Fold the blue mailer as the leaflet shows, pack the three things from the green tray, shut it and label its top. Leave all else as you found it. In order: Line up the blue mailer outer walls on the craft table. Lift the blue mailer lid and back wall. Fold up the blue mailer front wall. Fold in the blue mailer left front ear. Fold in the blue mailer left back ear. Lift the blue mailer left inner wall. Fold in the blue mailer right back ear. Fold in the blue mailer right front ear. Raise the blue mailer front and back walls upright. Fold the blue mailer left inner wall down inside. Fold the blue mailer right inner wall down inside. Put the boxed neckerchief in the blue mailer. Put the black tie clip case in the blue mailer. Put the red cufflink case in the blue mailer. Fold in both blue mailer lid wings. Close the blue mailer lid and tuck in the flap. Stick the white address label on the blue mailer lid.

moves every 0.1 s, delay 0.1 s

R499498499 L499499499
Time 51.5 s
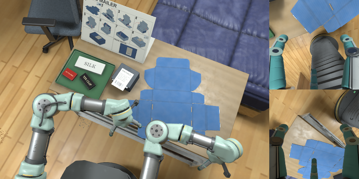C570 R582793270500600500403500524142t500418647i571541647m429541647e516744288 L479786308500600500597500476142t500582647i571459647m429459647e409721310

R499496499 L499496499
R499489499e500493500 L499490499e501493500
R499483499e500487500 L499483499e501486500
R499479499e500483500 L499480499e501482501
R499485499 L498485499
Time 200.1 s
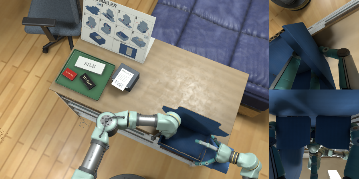C570 R576811283417541538445455430142t500402637i581549639m441534647e606793194 L534823303503600500409503541005t500521642i505502644m496502645e463761300

hold
L497508498t500484494i471511478m529512477
L495500499t500489496i478508485m522509484
L494497500t500496499i492503496m508504496
L492496500t500501500i500501500m500500499
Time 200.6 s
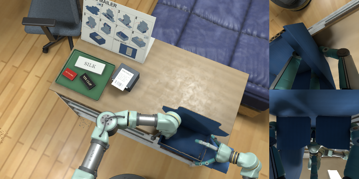C570 R576812284417541538445454430142t500403637i581549639m441534647e606793194 L534823303503600499409503541005t500521643i505501645m496501646e462761300

L492495500t500502499i501500499m499500499
L493494500t500503500i502500499m499500499
L496490500
L497487500t500504504i496499501m501497501
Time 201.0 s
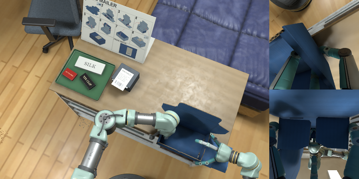C570 R576812284417541538445455430142t500403637i580549640m441534647e606793193 L532822304503600499409503541010t500524643i508499645m493499646e460760301

L498488500t500503504i496499501m500497501
L498492500t500501503
L497496500t500497500
L496498501t500495500i497502499
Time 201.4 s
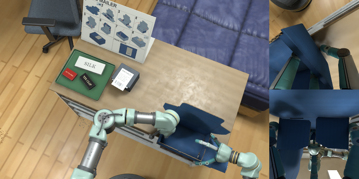C570 R576812284417541538445455430142t500403637i580549640m441534647e606793193 L532819304503600499409503541013t500526647i506496648m492496648e460757302

L495500501t500495500
L496503501t500496500
L497505500t500495500m502501499
Rt500503503i498498502 L499507499t500499500
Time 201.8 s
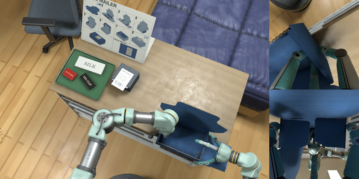C570 R576812284417541538445455430142t500405638i580547641m441534647e606793193 L531819304503600499409503541009t500521647i505497648m492496648e459757302

Rt500503502m501499499 L499508499t500490495i485509490m515508490
L499508499t500480489i473516478m527515479
L499505499t500473484i467519467m534518468
Lt500475485m533517470
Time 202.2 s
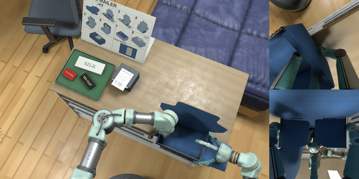C570 R576811283417541538445455430142t500405639i580547641m442533647e607793193 L531821304503600499409503541003t500518645i504499646m494499646e459759302

Li468518469
hold
Lt500476486
hold
L499504499
L500506499
L500507499
hold
Li468517469
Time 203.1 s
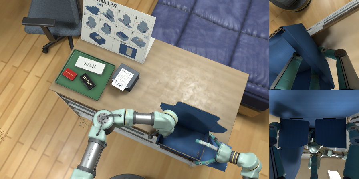C570 R576811283417541538445455430142t500405639i580546641m442533646e607792193 L531821305503600499409503541003t500518645i504499646m494499645e459759302

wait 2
L499509499e501510498
L499510499e501514497
Le501513497
L499510499
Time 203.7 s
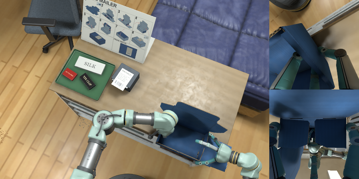C570 R576811283417541538445455430142t500405639i580546641m442533646e606793193 L531822305503600499409503541002t500518644i504499646m494499645e459760301

hold
hold
L499512499
L499514499
Ri498499501
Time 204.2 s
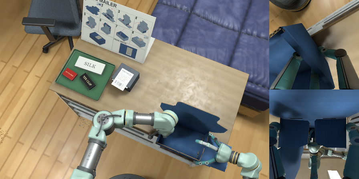C570 R576811283417541538445455430142t500405639i580546641m442533646e606792193 L531822305503600499409503541002t500518644i503499646m494499645e459761301

Lm532516471
hold
hold
L500514499501500505500
L501514498503500509500
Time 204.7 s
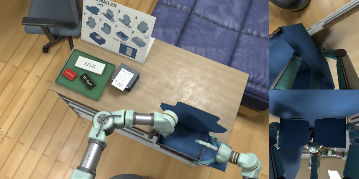C570 R576811283417541538445455430142t500405639i579546641m442533646e606792194 L531822305502600500409502541002t500518644i503499646m494499645e460761301

L501514498505500512500
L501514498505500513500
L501514498505500514500
L500514498505500513500
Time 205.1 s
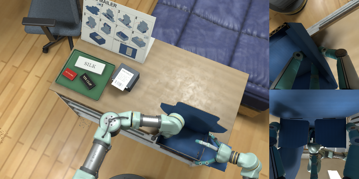C570 R576811283417541538445455430142t500405639i579546641m442533646e606792194 L531822304490599505409488541003t500519644i503499646m494499645e466758299

L499513499503500510500
hold
L498512500500500502500t500473486
hold
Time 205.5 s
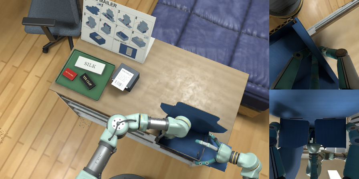C570 R576811283417541538445455430142t500405639i579546641m442533646e606792193 L532823304480597509411478540004t500521645i503500645m494500645e474755297

hold
L497507500
L497502500t500479490i475513479m526512480
L497500501t500493497i491505494m510505494
L496498501t500501500i501500500m499500500
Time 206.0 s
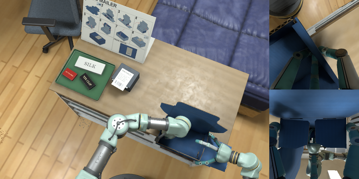C570 R576812283417541538445455430142t500405639i579547641m442533646e606792193 L532823304480597509411478540004t500521645i503499646m494499645e474755297

L495497501499500497500t500502500i502499500m498499500
L495494500497500493500t500503500i502499499m498499499
L495488500495499488500t500504500i503499499m498499499
Rt500505503i497497502m483510497 L495481501494499485500t500506500i511493500m490493500
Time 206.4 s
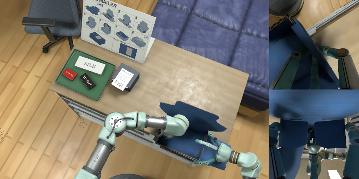C570 R576812284417541538445455430142t500407640i578546642m442533646e606793193 L531822305484598507410482540011t500524645i506498646m491498646e471755298

Rt500505504i498498502m482510497 L496478501494499486500t500504501i512492501m490492501
Rt500505503 L497478500496499489500t500500501i510493501
Rt500504502i499499501 L498484500t500497501
Lt500495500
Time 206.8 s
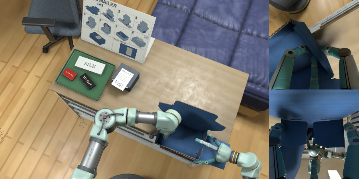C570 R576811284417541538445455430142t500412643i577544643m425543644e606792193 L530815305499600501408499540030t500528646i517490646m482491646e461754302

Rt500502501 L499496499t500495500m500499500
hold
Lt500496500
hold
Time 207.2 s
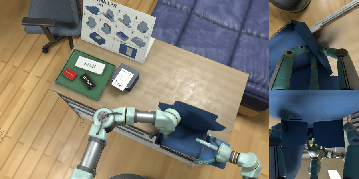C570 R576812284417541538445455430142t500413644i576544643m424543644e606792193 L530814305500600501408499539029t500524647i519489646m481489646e460753302

hold
Lt500497499
Ri499499500
Lt500497499
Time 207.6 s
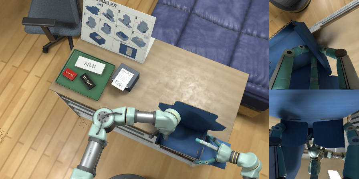C570 R576812284417541538445455430142t500413644i576544643m424543644e607792193 L530814305500600501408499539028t500523647i519489646m481489646e460753302

hold
Rt500501501i498500501
hold
hold
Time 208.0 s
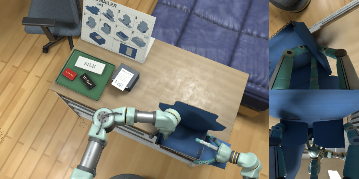C570 R576812283417541538445455430142t500413644i576544643m424543644e607792193 L530814305500600501408499539027t500522647i519489646m481489646e460753302

Rt500501500
hold
L498493501500500501500
Ri499499500 L496482504501498503500
L494472506502497505500
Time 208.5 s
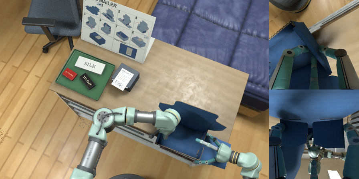C570 R576812283417541538445455430142t500412643i575544644m424543644e607792193 L530814305499600500408499539027t500522647i519489646m481489646e460753302

L493470507503497506500t500498499
Ri501500500 L494476506502498506500t500501500
Rt500499500 L496485504
L497493502501499502500
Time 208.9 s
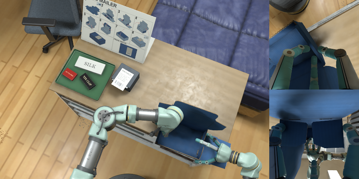C570 R576812283417541538445455430142t500413644i575543644m424543644e606792193 L528805307493600503407493537026t500520646i519489646m481489646e462745302

Lt500501500
Lt500496500i496502500m504502500
Rt500501500 L499499499
Lt500496500i496502500m504502500
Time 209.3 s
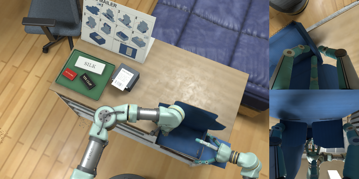C570 R576812284417541538445455430142t500412644i576544644m424543644e606792193 L528804308491600503407491536025t500520646i518490646m482490646e462743302

Lt500496500i496502500m504502500
Lt500496500i496502500m504502500
Lt500496500i496502500m504502500
Lt500496500i496502500m504502500
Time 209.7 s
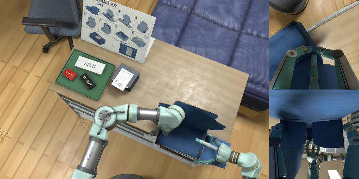C570 R576812284417541538445455430142t500413643i576544644m424543644e606792193 L528804308491600504407491536014t500515646i513492647m487492646e462743302

Lt500496500i496502500m504503500
Lt500496500i496503500m504503500
Lt500496500i496503500m504503500
Lt500496500i496503500m505502500
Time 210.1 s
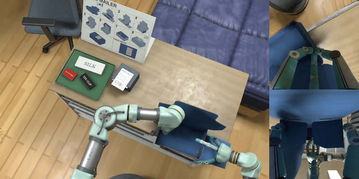C570 R576812284417541538445455430142t500413643i576544644m424543644e606792193 L528804308491600504407491536004t500510646i509495647m491495647e463743302

Lt500495500i496502500m504502500
L499500499t500496498i494503497m506503497
L499503499t500495497i493504496m507504496
L499506499i493504496
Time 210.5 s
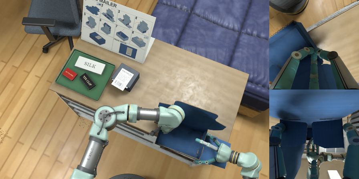C570 R576812284417541538445455430142t500413643i576544644m424543644e606792193 L528804308491600504407491536000t500507647i507496648m493496648e463743302

L498507499t500495498
L498509500
L498510500
L497512500
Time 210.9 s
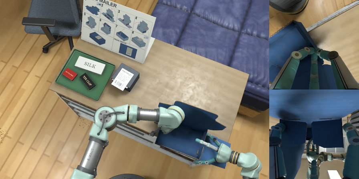C570 R576811283417541538445455430142t500413643i576544644m424543644e606792193 L528805308492600504407491536000t500508647i506497647m494497647e463744302

L497513500
hold
Lt500495497
Li494501498m506501498
